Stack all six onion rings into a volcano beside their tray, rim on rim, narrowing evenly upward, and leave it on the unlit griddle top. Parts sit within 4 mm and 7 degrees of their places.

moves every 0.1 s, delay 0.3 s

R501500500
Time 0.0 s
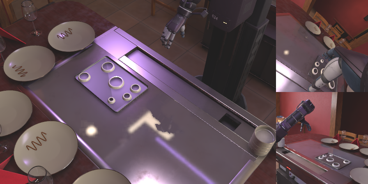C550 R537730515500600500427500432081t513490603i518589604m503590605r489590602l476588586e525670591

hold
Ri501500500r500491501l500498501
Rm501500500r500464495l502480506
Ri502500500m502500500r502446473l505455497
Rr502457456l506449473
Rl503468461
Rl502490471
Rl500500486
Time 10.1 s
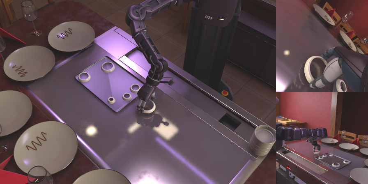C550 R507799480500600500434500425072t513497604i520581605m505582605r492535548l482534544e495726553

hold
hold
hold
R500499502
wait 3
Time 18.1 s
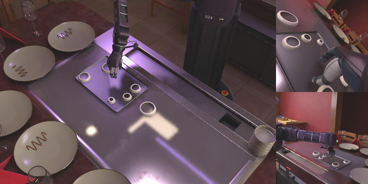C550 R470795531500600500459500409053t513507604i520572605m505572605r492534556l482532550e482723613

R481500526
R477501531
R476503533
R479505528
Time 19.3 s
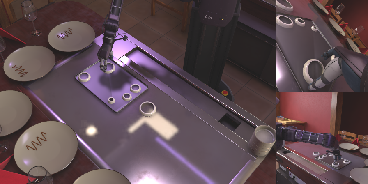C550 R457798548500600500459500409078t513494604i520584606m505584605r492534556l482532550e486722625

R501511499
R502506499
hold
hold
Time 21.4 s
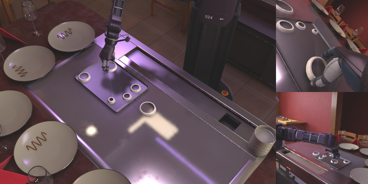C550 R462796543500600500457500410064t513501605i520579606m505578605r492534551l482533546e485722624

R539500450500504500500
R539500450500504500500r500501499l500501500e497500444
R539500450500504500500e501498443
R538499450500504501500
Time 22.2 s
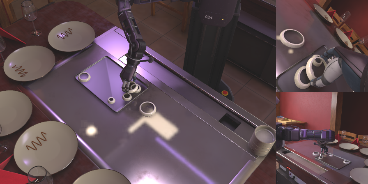C550 R489795506500600500448500414064t513501604i520578605m505577605r492535548l482535544e481723588

R532502461500503500500
R524504470499503501500
R516506480
R510506489
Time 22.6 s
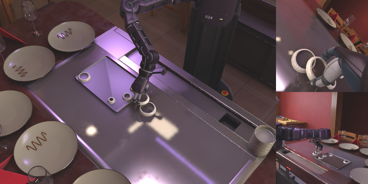C550 R502795487501600501445501417064t513501604i520578605m505577605r492535548l482535544e488725566

R505504496
hold
hold
hold
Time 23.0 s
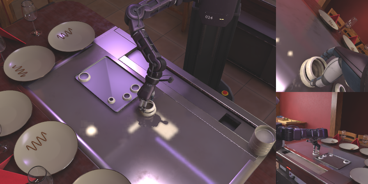C550 R508798480500600500443500418064t513501604i520578605m505577605r492535548l482535544e493727556

hold
hold
R500498502
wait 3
R502503501
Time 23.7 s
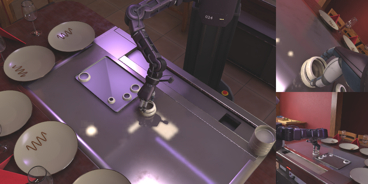C550 R508798480500600500443500418064t513501604i520578605m505577605r492535548l482535544e494727556

R502507501
R502508501
R501506501
R501503501
hold
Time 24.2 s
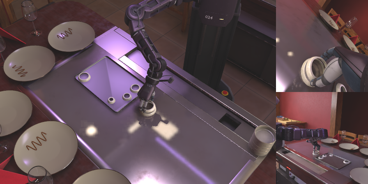C550 R508799480500600500443500418064t513501604i520578605m505577605r492535548l482535544e494728556

hold
Rt499506501m500496500r500501500
R501499500t500502500i500499500m500499500r500501500
R501498500t500499500i500501500m500501500r500499500
R501497501t500497500i500504500m500503500r500499500
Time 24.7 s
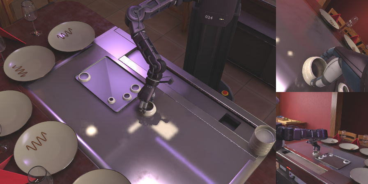C550 R508801480500600500443500418064t513501604i520578605m505577605r492535548l482535544e494729556

R501492501t500495500m500505500
R499487502t500489499i500509499m500511500r500500503l500499502
R490483506499501501500l500499503
R477483512t500495499l500500503
R462487519498502502500r500500502l500500502e483490529
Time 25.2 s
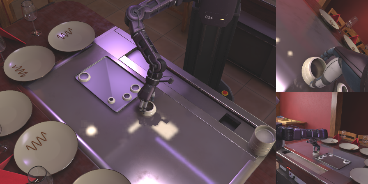C550 R508799481500600500443500418073t513496604i520582605m505582605r492534549l482535544e494728556

R452493523498503502500e483492532
R446497526498504502500r500500502l500500501
R445499527498504502500l500500501
R445499528498503502500r500499503l501499502
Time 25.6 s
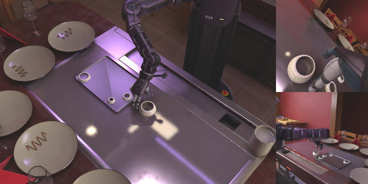C550 R498794485498600498442497419081t513489603i520589604m505590605r492534552l482534547e490725562

R444500528498503502500
R444500528498503502500
R445500527498503502500e494498525
R444500527498503502500e496497524
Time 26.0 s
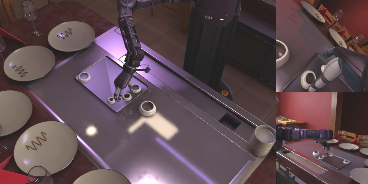C550 R477793495496600496438494422081t513489603i520589604m505590605r492534555l482533549e484724576

R444500527497504502500e497498520
R445501527497504502500
R444501527498504502500
R445501527498503502500
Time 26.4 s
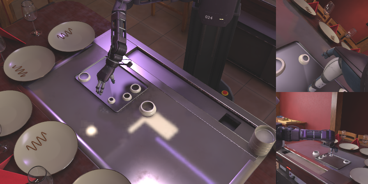C550 R456794505493600493435491424081t513489603i520589604m505590605r492533556l483533550e482724586

R447502526498503502500
R452502524498503502500
R459502520498503503500
R469501514
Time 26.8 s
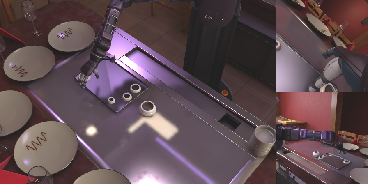C550 R435794515491599491432487428081t513489603i520589604m505590605r492533556l483533550e481724591

R478502510499501502500
R489502506
hold
hold
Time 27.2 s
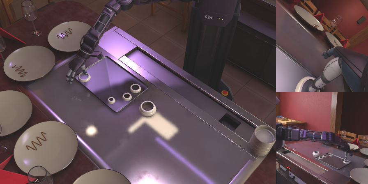C550 R420795522489599489430484430081t513489603i520589604m505590605r492533556l483533550e481727589

hold
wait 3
R503498499
hold
hold
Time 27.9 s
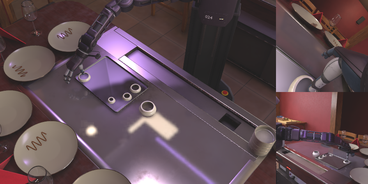C550 R418796523488599489430484430081t513489603i520589604m505590605r492533556l483533550e482729588

hold
R503504500
R503509500
R503512500
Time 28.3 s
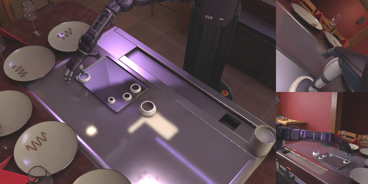C550 R418796523488599489430484430081t513489603i520589604m505590605r492533556l483533550e482729588

R503510501
R506506504
R510502509
R513499512
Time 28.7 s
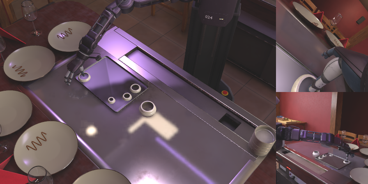C550 R418799523488599489430484430081t513489603i520589604m505590605r492533556l483533550e482730587

R515499513
R515499512
R514498511
R510491506
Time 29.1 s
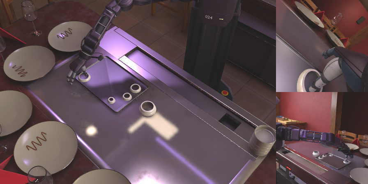C550 R421801526488599489430483430081t513489603i520589604m505590605r492533556l483533550e482729590

R506485503500500499500
R505484503502500498500
R507489507504500496500
R512496512506500494500
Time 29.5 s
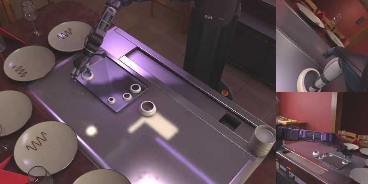C550 R425799529488599489430483430081t513489603i520589604m505590605r492533556l483533550e481727597

R514500514506500493500
R512504512506500493500
R508506508506500494500
hold
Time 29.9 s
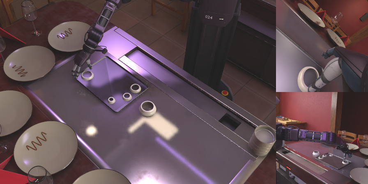C550 R428796532493600494430491430081t513489603i520589604m505590605r492533556l483533550e481724601

hold
hold
hold
hold
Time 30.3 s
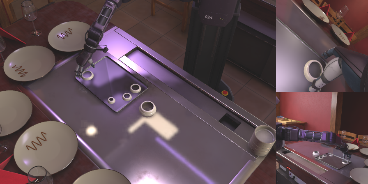C550 R430798535500600500429500429081t513489603i520589604m505590605r492533556l483533550e481724602

Rt500505501i500496501m500495500
hold
Ri500494501m500495500
Rt500505500i500495500m500495500
Rt500502500i500498500m500499500
Rt500507501i500499500m500497500r499501499l500500499
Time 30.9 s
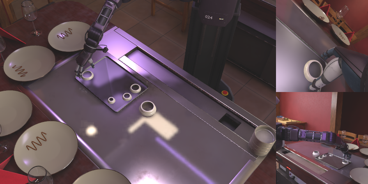C550 R430797535500600500429500429079t513494604i520585605m505585605r492533556l483533550e481724602

R502500500t500501500i500501500m500499500r499500500l499500500
R502505499t500505501i500498500m500497500r500500499
R503511499t500507500i500496500m500496500r500500498l500500498
R502513499t500499500i500499500m500499500r500501500l501500500
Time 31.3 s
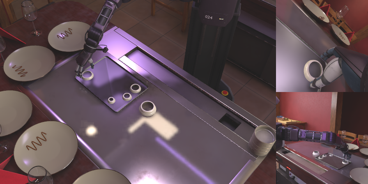C550 R430797535500600500429500429070t513499605i520581606m505582605r492534555l482533549e481724602

R502511499r500500501
R502506499
Rl500500501
hold
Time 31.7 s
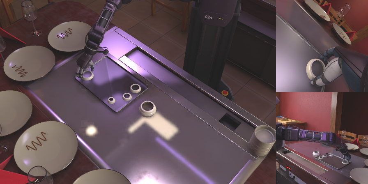C550 R430801535500600500429500429064t513502605i520579606m505579605r492534554l482533549e481725600

hold
Rt500510500i500490500m500488500
hold
Rt500510500i500490500m500490500
Rt499500500i500503500m500500499
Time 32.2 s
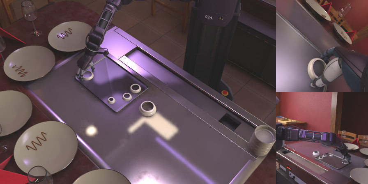C550 R431803535500600500429500429068t513499605i520580606m505580605r492533555l482533550e481726599

Rt500506500i499502500m500499499r500501498l500500498
Rr500500497
R501496500t501507500i500498500m500496500l501500498
R501491500i500497500m500494500r500500498l501500498
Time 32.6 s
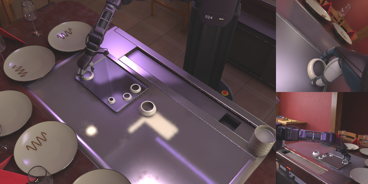C550 R431803535500600500429500429057t512503605i520574606m505573605r492534555l482533550e481726599

R505483498i500496500r500500498
R512478493t500506500r500500498l500500498
R524477485t499507500r500500498l500500498
R536481476r500500498e499493501
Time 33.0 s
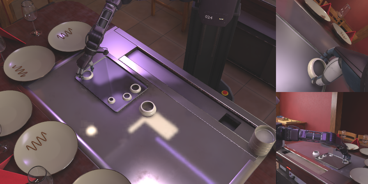C550 R430801535500600500429500429056t513505605i520574606m505573605r492534552l483533547e481725600

R545487469e498493492
R550492465
R552497465t500507500r500501499l500501499
R553499465
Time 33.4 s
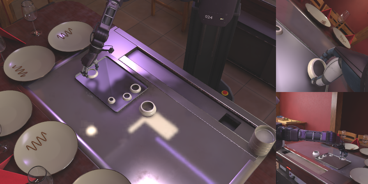C550 R440793529500600500429500429055t513505605i520573606m505572605r492533550l482533545e481723603

R553500465
R552500465
R552500464r499501499e505498462
R552500464e507496460
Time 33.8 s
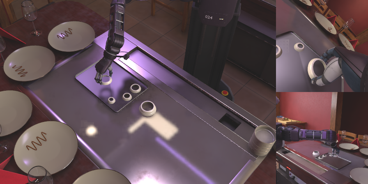C550 R458792515500600500429500429055t513505605i520573606m505572605r492534549l482534544e481722596

R552499465
R552499466
R552499466
R551500465
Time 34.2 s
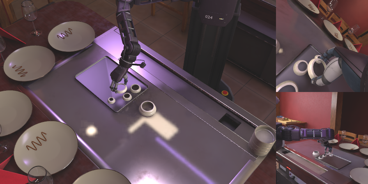C550 R477792502500600500429500429055t513505605i520573606m505572605r491535548l482534544e482721582

R547501468e521501457
R542501472
R533503479
R523506486
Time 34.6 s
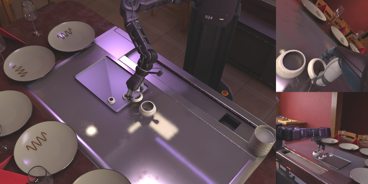C550 R496792488500600500429500430055t513505605i520573606m505572605r491535548l482534544e488722566

R513506492
hold
hold
hold
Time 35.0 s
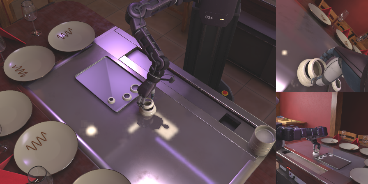C550 R507794481500600500429500430055t513505605i520573606m505572605r491535548l482534544e495723554

hold
hold
R500500501
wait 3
R501503501
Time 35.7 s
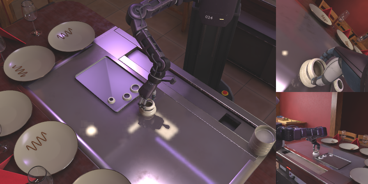C550 R508795480500600500429500429055t513505605i520573606m505572605r491535548l482534544e495724553

R501507500
R501508500
R501506500
hold
hold
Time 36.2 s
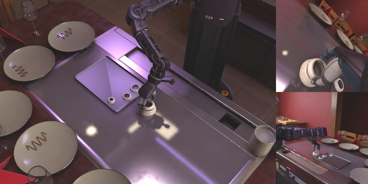C550 R508796480500600500429500429055t513505605i520573606m505572605r491535548l482534544e496725553

hold
Rt501504500i500499500m500497500
Rt500499500i500499500m500499500
R501498501t500498500i500502500m500502500
R501497501t500496500i500504500m500504500
R501493500i500504500
R500488502t500499500m500504500r500500501l500500501
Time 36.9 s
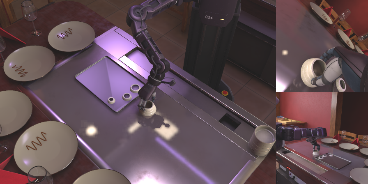C550 R508798480500600500429500429056t513504605i520573606m505573605r491535548l482534544e496726552

R496483510t500499500r500498503l500499503
R491482522i500501500r500499505
R484486536l500500503e479489533
R480492545r500500503l500500502
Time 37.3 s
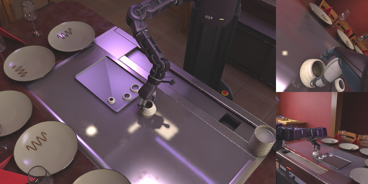C550 R508796480500600500429500429064t513501605i520577606m505577605r491535548l482534544e495725553

R477499551
R477503551r500500502l501500501
R480509545l501500501
R484514537
